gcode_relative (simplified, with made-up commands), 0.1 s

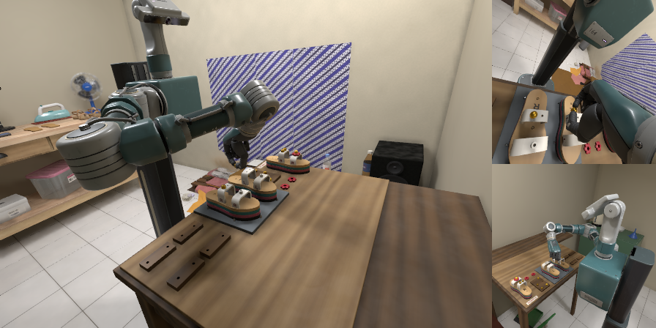R 379 -118 120, -3 4 -100, -85 52 5, 2, tips 18 34 106, 18 57 108, 6 43 67, -10 41 60, -21 40 55. Base. Camera 699 -644 390, -44 81 -39, 89 45 -9

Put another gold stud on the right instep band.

G91 G1 X-0.7 Y-15.9 Z-3.6 A-0.1 B0.1 C2.4 S0.0
